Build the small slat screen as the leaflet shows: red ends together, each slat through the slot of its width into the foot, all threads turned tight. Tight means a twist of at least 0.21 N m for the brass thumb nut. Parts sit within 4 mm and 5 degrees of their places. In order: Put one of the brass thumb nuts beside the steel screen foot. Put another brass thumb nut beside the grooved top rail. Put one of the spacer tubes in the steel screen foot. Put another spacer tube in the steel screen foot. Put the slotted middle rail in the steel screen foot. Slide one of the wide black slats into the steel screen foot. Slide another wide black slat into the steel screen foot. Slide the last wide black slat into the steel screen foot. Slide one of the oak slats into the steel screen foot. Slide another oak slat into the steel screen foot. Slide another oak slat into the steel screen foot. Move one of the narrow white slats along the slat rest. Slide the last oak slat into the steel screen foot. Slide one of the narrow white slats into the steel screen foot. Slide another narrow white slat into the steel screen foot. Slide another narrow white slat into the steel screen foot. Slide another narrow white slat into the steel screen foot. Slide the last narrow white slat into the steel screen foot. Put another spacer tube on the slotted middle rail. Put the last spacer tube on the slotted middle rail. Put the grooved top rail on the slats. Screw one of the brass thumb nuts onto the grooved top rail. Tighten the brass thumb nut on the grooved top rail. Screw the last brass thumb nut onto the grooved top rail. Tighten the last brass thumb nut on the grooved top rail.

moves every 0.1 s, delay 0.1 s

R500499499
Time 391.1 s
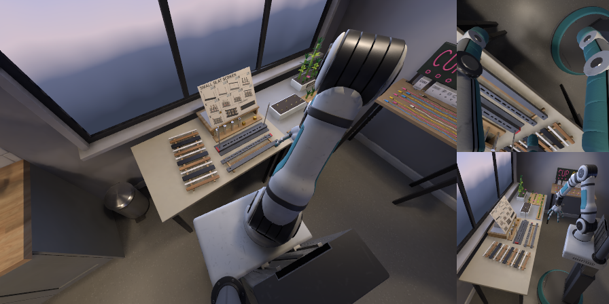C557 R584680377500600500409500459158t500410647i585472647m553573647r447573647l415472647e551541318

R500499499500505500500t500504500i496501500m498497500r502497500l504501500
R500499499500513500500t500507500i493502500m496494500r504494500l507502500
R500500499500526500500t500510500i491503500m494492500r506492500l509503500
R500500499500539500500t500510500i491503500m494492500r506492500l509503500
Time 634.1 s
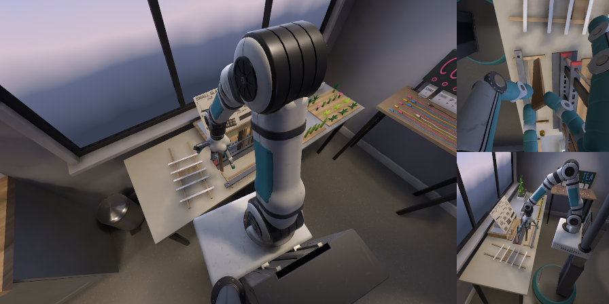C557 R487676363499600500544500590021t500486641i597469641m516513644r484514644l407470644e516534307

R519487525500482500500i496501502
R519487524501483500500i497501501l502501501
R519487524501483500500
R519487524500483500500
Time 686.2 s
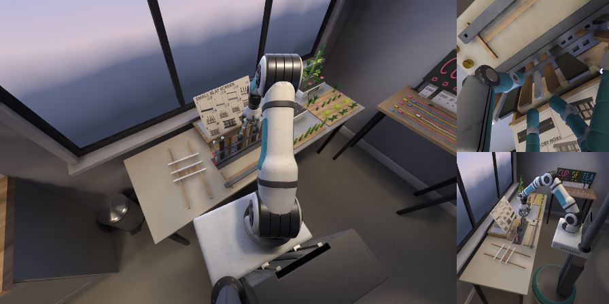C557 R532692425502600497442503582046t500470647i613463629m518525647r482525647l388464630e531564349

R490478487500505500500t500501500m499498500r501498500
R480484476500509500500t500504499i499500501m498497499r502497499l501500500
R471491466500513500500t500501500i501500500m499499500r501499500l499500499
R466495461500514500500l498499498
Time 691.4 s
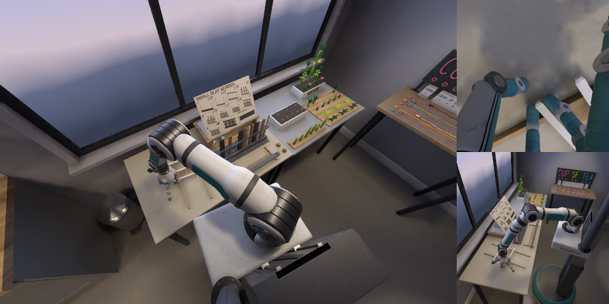C557 R410748358500600500590500543027t500479647i612464630m513518647r487518647l388464630e458601327

Rt500501499i498500501l502500501
Rt500502499i498501502m498499499r502498499l502500501
R501495500i496501503
R502490500t500501500i496502504l498500498
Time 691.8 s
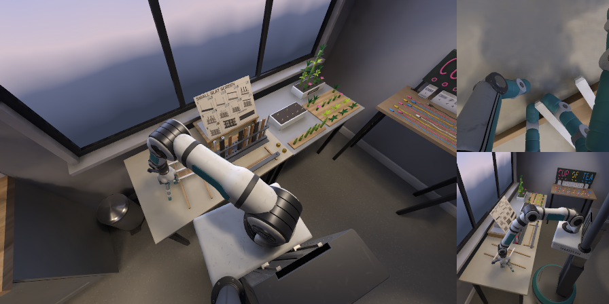C557 R410748358500600500590500543024t500482646i610464631m513517647r487517646l393465635e458601327

R503481500m498499499
R505471501i498501502
R509460503i500500499
R514454505i501499499
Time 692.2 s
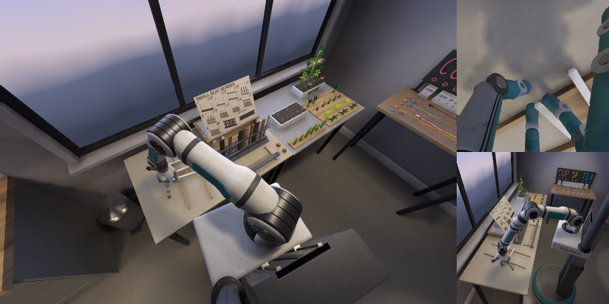C557 R411742358500600500590500543023t500483646i607466635m513516646r487516646l396466637e460593326

R520452509500501500500i500499500
R526453512i499500501
R532456513i500501500
R535460515i502500498
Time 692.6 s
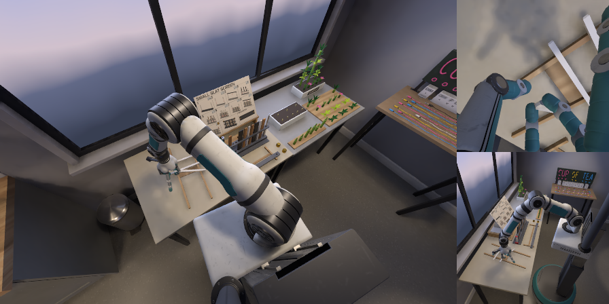C557 R419720362499600500591500542023t500483646i607465635m513516646r487516646l396466637e468575326

R538465516i501500499
R539470517i498500501
R538474517
R535477515
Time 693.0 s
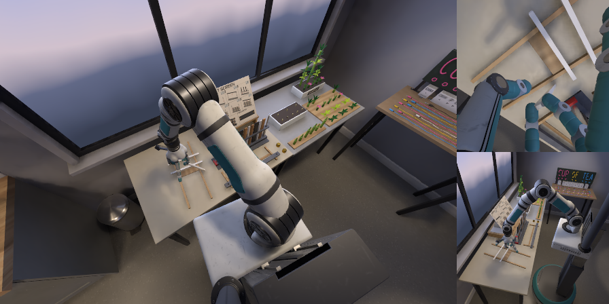C557 R435705370499600500591500542023t500483646i607466634m513516646r487516646l396466637e481561326

R529477512
R523477509
R516479506
R510483503
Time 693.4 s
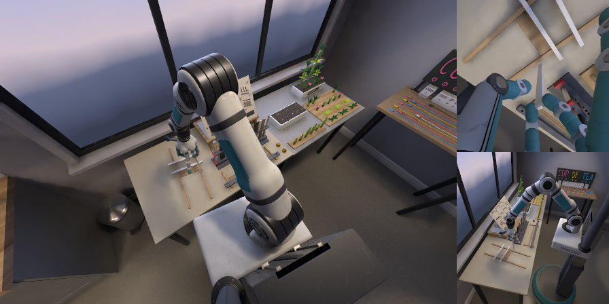C557 R447696375499600500591500542023t500483646i605466636m513516646r487516646l396466637e490553326

R504490502
R502496501
hold
R501499499
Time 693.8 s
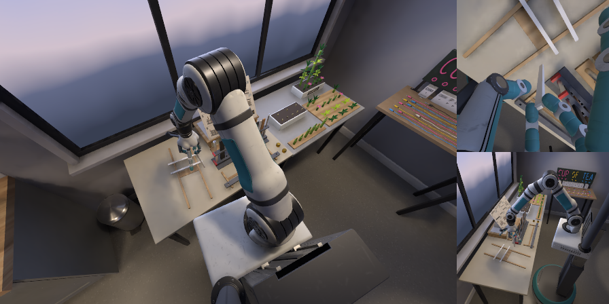C557 R450690377500600500591500542023t500483646i605466636m513516646r487516646l396466637e493551324

R501499499
hold
hold
hold
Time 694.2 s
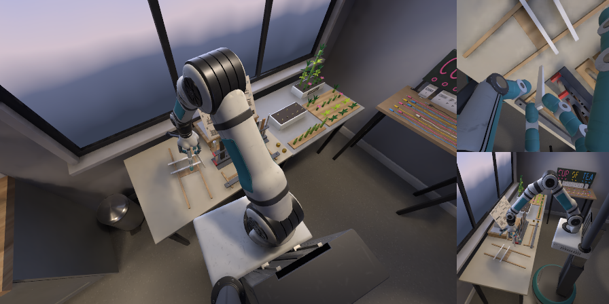C557 R450690377500600500591500542023t500483646i605466636m513516646r487516646l396466637e493551324

hold
hold
hold
hold
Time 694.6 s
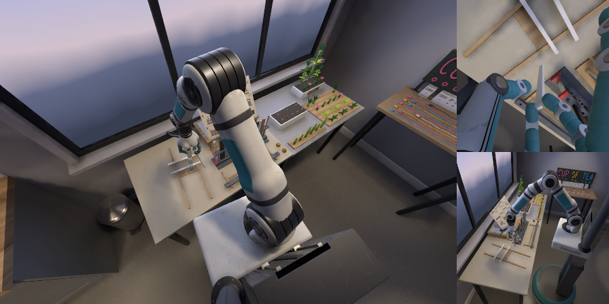C557 R450690377500600500591500542023t500483646i605466636m513516646r487516646l396466637e493551324

hold
hold
hold
hold
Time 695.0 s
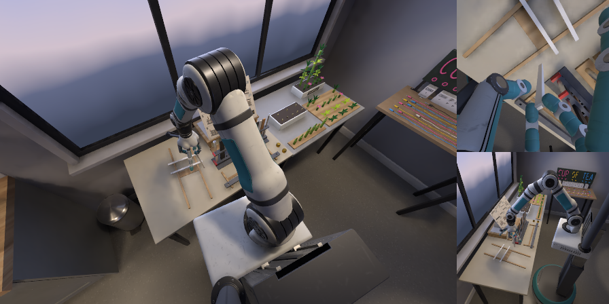C557 R450690377500600500591500542023t500483646i605466636m513516646r487516646l396466637e493551324

R500498502
R498497506t500503498m497497498r504497498l496498497
R495495511500499500500t500506497i495502503m495495497r505495497l499499499
R494493515500498500500t500506497i494502504m495495497r505495497l502500501
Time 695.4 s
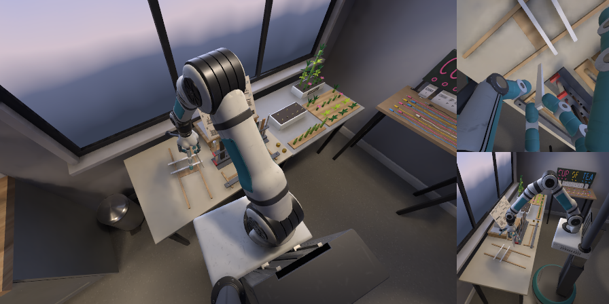C557 R449690378500600500591500542022t500483645i605466636m513516646r487515646l395466636e493551325

R495491519500497500500i494502504l504501503
R497489523500495501500i495502503l506502504
R502488523500492501500i494502504l506502504
R508487522500490500500i494502503l505502503
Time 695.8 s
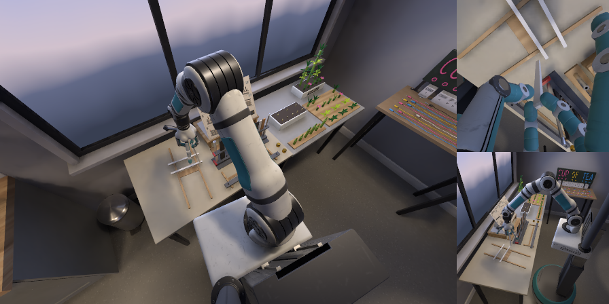C557 R447686386500600500588500547014t500489642i598468640m512512645r488511645l398467638e493553328

R515487520501487500500i495502503l505502503
R521488517501485500500i495502503l505502503
R526488514500483500500l505502503
R529488513500482500500
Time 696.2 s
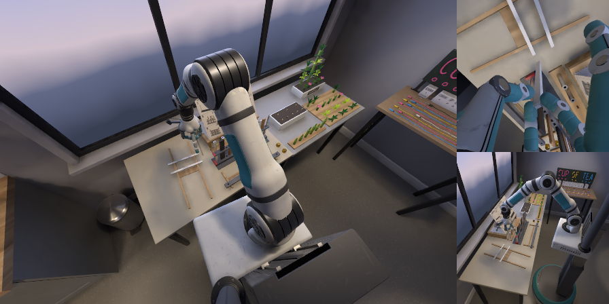C557 R451682395500600500580500561014t500489642i592470643m512512645r488511645l404469642e496553330

R531489512500482500500
R531489511500482500500
R531488512500482500500l501500500
R531488512500482500500
